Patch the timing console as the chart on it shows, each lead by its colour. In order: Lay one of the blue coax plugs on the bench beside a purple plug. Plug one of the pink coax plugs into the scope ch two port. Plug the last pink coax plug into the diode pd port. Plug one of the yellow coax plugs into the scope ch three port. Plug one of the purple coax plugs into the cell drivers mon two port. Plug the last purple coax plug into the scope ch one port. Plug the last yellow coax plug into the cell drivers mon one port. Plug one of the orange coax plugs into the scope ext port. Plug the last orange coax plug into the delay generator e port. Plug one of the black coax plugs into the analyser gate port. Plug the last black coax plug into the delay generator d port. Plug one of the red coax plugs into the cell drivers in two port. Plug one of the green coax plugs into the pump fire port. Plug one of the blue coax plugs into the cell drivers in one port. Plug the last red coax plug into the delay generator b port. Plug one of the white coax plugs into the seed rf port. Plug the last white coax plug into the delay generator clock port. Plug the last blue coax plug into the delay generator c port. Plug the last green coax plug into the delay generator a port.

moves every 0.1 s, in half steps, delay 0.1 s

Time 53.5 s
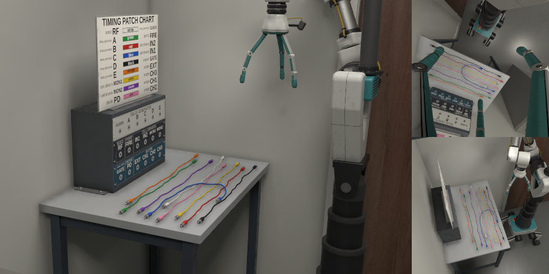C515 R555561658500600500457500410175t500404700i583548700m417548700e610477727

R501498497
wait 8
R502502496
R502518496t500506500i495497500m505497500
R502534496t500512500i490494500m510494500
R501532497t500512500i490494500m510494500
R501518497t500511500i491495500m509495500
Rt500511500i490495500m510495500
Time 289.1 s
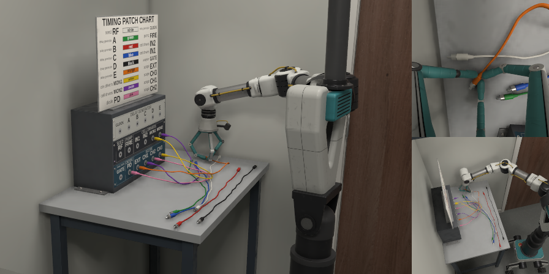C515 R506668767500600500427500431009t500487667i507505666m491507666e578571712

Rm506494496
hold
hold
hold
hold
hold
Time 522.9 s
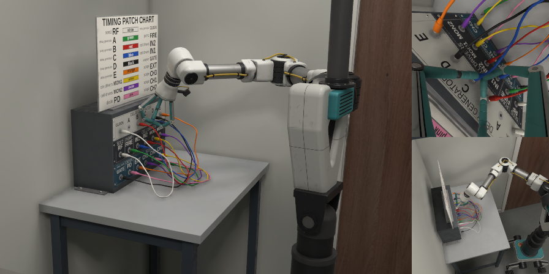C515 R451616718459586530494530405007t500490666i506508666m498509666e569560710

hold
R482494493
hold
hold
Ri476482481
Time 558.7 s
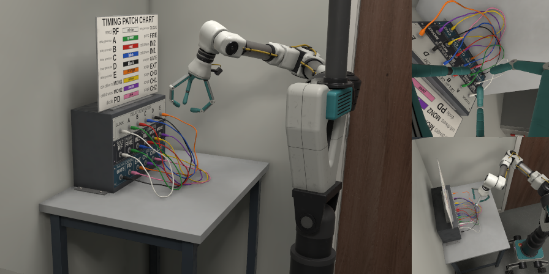C515 R484596690463592516511521403044t500472667i524514667m475514668e589553714

hold
hold
hold
hold
hold
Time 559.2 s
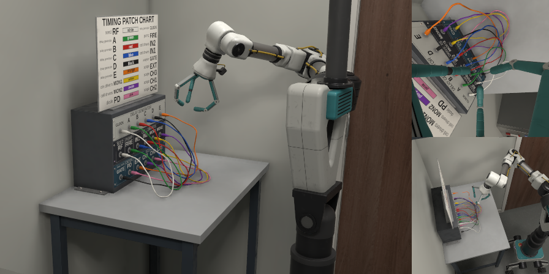C515 R485595692461590516514523404044t500472667i524514667m475514668e595554714

hold
hold
hold
hold
hold
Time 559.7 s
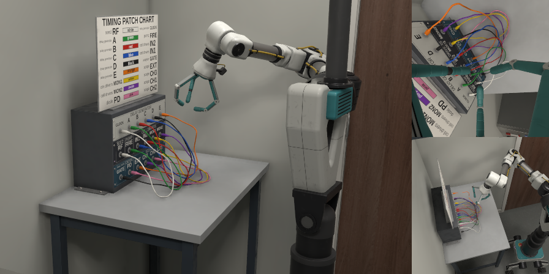C515 R485595692461591516514523404044t500472667i524514667m475514668e595554714

hold
hold
hold
hold
hold
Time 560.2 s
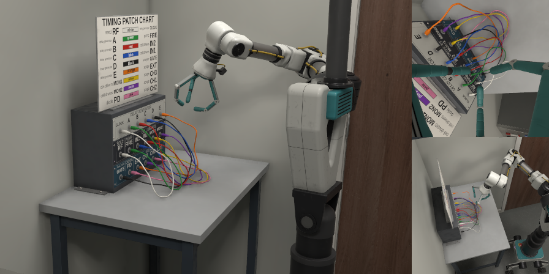C515 R485595692461591516514523404044t500472667i524514667m475514668e595554714

done
